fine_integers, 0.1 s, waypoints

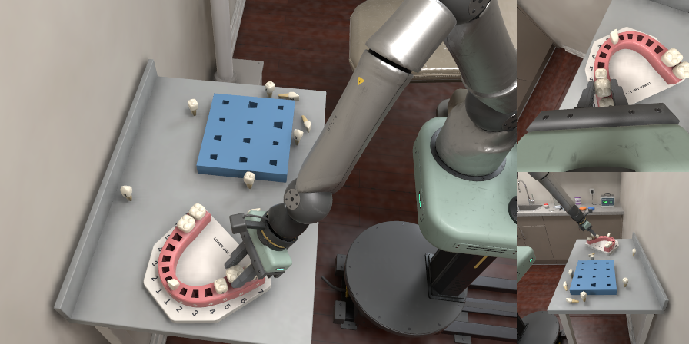R 513 362 91, 51 28 -81, 47 -88 0, 30. Base. Camera 428 694 904, 7 -57 -82, -99 -13 0
51282,36214,9137,-27673,-6972,-8880,2989,0,0,0

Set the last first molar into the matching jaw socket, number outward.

51282,36214,8836,-27747,-6780,-8948,2712,47,0,0
